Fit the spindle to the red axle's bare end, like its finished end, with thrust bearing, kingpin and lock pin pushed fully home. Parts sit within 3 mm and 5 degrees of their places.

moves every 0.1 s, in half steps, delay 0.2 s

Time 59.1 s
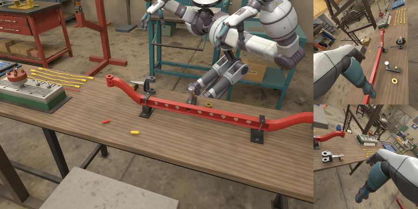C535 R493606634499600500407499464119t521486652i530630654m506630655e479572751 L584590502500600501593499536119t521514652i530370654m506370654e679620533

hold
R500494500e491514492 L500496500
R502480500e479532480 L498490500500500498500e481500491
R502464500e475536469 L496478499501500496500e472492485
R500450500e479528466 L496462499e467480482
R500450500e485518469 L496454499500500498500e466474484
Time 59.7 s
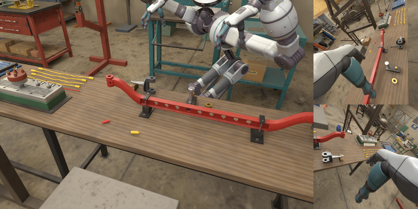C535 R494603634499600499407499464119t521486652i530630654m506630655e477575749 L584588502500600501593499536119t521514652i530370654m506370654e678619532

R500458500e490510474 L500452500500500500500e475472490
R502466500e493502479 L502452502500500502500e485470493
R500466500e495500481 L504452501500500502500e492468497
R500468500e495500481 L504460501e496472497
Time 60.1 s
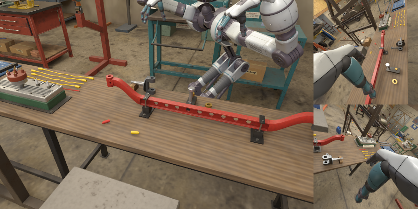C535 R494593634499600499407499464119t521486652i530630654m506630655e474579743 L584579502501600501593499536119t521514652i530370654m506370654e673615530

R498468500e496504477 L500464500e494470499
R498470500e495504479 L498470500e492474497
R496482497e498498489 L496480499e494480499
R498496498e498496500 Le496492499
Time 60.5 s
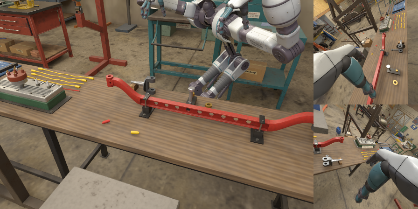C535 R494586634499600499407499464119t521486652i530630654m506630655e473579740 L584571502500600501593500536119t521514652i530370654m506370654e671608529

L498500500
hold
hold
R500498500
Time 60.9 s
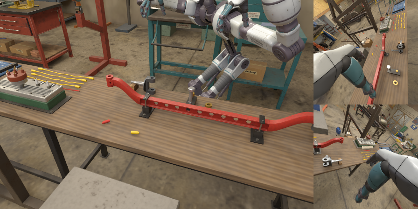C535 R493585634499600499407499464119t521486652i530630654m506630655e472579738 L584569502500600501593499536119t521514652i530370654m506370654e670606529

B501499501
B503497503
B506493505
B509490508
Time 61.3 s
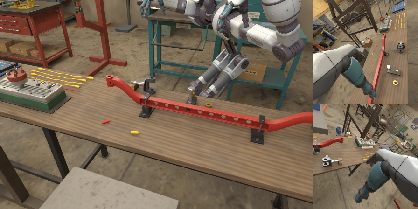C535 R493585634499600500407499464119t521486652i530630654m506630655e472579738 L584569502500600501593499536119t521514652i530370654m506370654e670606529

B513486512
B516482515
B520479518
B522476520
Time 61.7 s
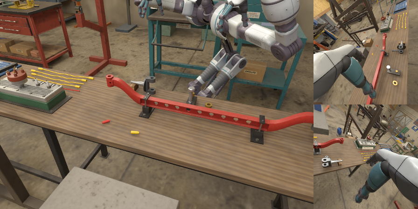C535 R490585633499600500408499461119t521486652i530630654m506630655e467579737 L584569504500600501592500538119t521514652i530370654m506370654e669606532

B525473523
B528470525
B530468527
B532466529
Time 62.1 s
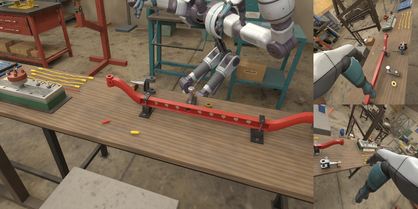C535 R481585631499600500410499456119t521486652i530630654m506630655e453579734 L583569507500600501590500544119t521514652i530370654m506370654e667606540

B534465531
B536463532
B537462533
B538460534
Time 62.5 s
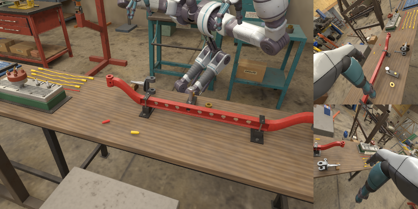C535 R470585627499600499414499449119t521486652i530630654m506630655e434579727 L581569512500600501586500551119t521514652i530370654m506370654e663606552

B538460534
B538460534
B538460534
B539460535
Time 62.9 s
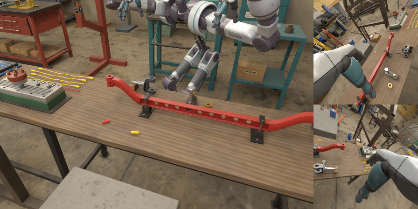C535 R457585621500600499420499441119t521486652i530630654m506630655e412579717 L579569518500600501581500559119t521514652i530370654m506370654e656606565

B538460534
B537461533
B535463532
L502500500 B534465531
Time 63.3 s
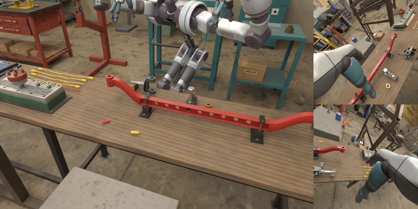C535 R444585614500600499426499433119t521486652i530630654m506630655e390579705 L576569523500600501575500567119t521514652i530370654m506370654e648606577

B532467529
B529469526
B527471524
B524473522
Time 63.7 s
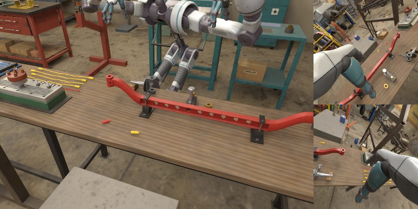C535 R434585606500600499432499427119t521486652i530630654m506630655e372579692 L573569527500600501569500573119t521514652i530370654m506370654e641606588

B522476520
B519480517
B516484515
B512487512
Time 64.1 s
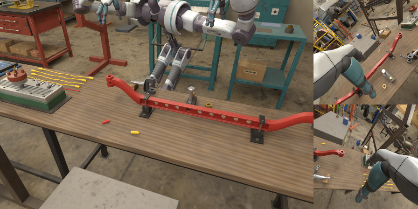C535 R427585601500600499436499423119t521486652i530630654m506630655e359579682 L571569530500600501564500577119t521514652i530370654m506370654e634606595

B509490508
B506493505
hold
hold
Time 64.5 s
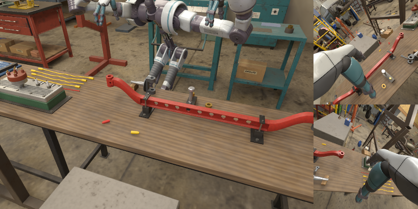C535 R424585597500600499439499421119t521486652i530630654m506630655e353579676 L570569531500600501562499579119t521514652i530370654m506370654e630606599

hold
hold
hold
hold
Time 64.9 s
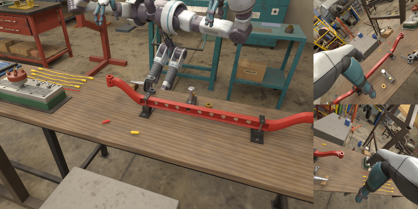C535 R424585597500600499439499421119t521486652i530630654m506630655e352579676 L570569531499600501561499579119t521514652i530370654m506370654e630606599

R514518490500498500500t500501501i500499501m500498500e503478505 L498526498500502500500t500499500i500501500m500502500
R534536479500494502500t500505501i500495501m500495500e507458507 L501558494500504500500t500495501i500505501m500505500
R554556469500490502500t500508501i500492501m500492500e513442506 L504592489500504500500t500492501i500508501m500508500
R565566462498488502500t500511501i500491500m500490500e522434500 L504606487500506500500t500490501i500510501m500510500
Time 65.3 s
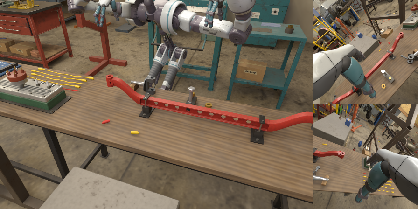C535 R426587596500600499440499420119t521487652i530629654m506629654e352577676 L569572531500600501562499578119t521513652i530371654m506371654e630607599

R568574461498488502500t500512501i500495499m500489500e529450483 L504616487500508500500t500489500i500510500m500511500
R568576461498488502500i500497498m500489500e531488461 L502614486500508500500t500489500i500510500m500511500
R566576458498488502500i500496499m500489500e534516445 L500616486500506500500t500489500i500510500m500511500
R568578457498488502500t500501498i500493499m500489500 L500614486500506500500t500489500i500511500m500511500
